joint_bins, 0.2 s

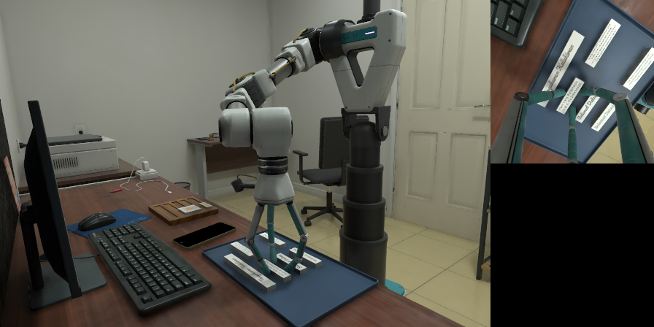R joints 63 3 -79 53 -118 81 57, 571 102 18, 0 0 -100, -99 13 0, 35, tips 0 -23 199, 21 12 199, -21 12 199. Torso joints 411. Base. Camera 1015 524 355, -65 -74 -18, -74 67 -5

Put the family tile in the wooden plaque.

128 128 128 128 128 128 128 37 128 130 128 126 127 128 130 127 128 128 128 128 128
